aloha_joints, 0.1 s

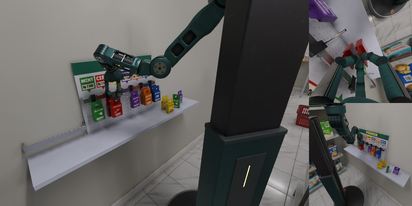R joints -70 37 73 -44 -108 -97, 319 435 233, 4 3 -100, -89 46 -2, 1, tips 0 -7 153, 10 6 153, -7 4 152. Torso joints 843. Base. Camera -480 385 508, 90 -19 -38, -22 -98 -3
[-1.222, 0.641, 1.281, -0.761, -1.882, -1.689, 0.01, 0.000, -0.007, 0.153, 0.010, 0.006, 0.153, -0.007, 0.004, 0.152, 0.843, 0.000, 0.000, 0.000]

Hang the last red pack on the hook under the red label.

[-1.205, 0.676, 1.205, -0.745, -1.841, -1.681, 0.00, 0.000, -0.002, 0.150, 0.003, 0.001, 0.149, -0.002, 0.001, 0.150, 0.843, 0.000, 0.000, 0.000]
